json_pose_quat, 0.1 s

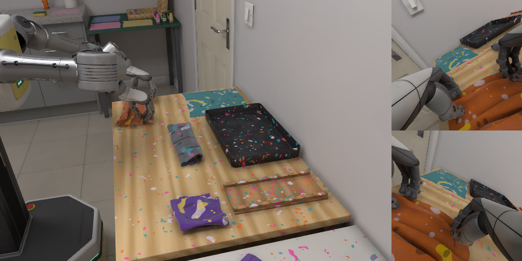R 544 -61 818, 6 15 -99, 99 -13 5, 0, tips 18 46 133, 24 61 135, 6 62 135, -11 57 131. L 564 89 829, 3 -16 -99, -100 8 -4, 26, tips 15 -30 135, 25 -72 136, 6 -72 136, -11 -72 131. Base. Camera 528 -1284 1427, 16 86 -49, 98 -20 -4
{"right": {"position": [0.544, -0.061, 0.818], "rotation": [0.034, -0.748, -0.659, -0.073], "gripper": 0.000, "thumb": [0.018, 0.046, 0.133], "index": [0.024, 0.061, 0.135], "middle": [0.006, 0.062, 0.135], "ring": [-0.011, 0.057, 0.131]}, "left": {"position": [0.564, 0.089, 0.829], "rotation": [0.045, 0.676, -0.732, 0.067], "gripper": 0.026, "thumb": [0.015, -0.030, 0.135], "index": [0.025, -0.072, 0.136], "middle": [0.006, -0.072, 0.136], "ring": [-0.011, -0.072, 0.131]}, "base": [0.000, 0.000, 0.000]}

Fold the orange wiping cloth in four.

{"right": {"thumb": [0.018, 0.052, 0.131], "index": [0.023, 0.056, 0.133], "middle": [0.006, 0.061, 0.134], "ring": [-0.012, 0.058, 0.131]}, "left": {"thumb": [0.015, -0.029, 0.135], "index": [0.025, -0.073, 0.136], "middle": [0.006, -0.073, 0.136], "ring": [-0.011, -0.073, 0.131]}}
